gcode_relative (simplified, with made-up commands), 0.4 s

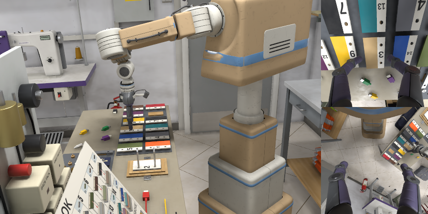R 283 30 528, 0 0 -100, 0 100 0, 126, tips 0 -74 146, 0 74 147. L 297 414 43, -1 0 -100, -82 58 1, 60, tips 0 39 146, 0 -38 146. Base. Camera -803 1058 623, 75 -55 -38, -61 -79 -6

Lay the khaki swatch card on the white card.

T2 G91 G1 X0.8 Y0.3 Z-1.5 A0.0 B0.0 C0.0 S60.4
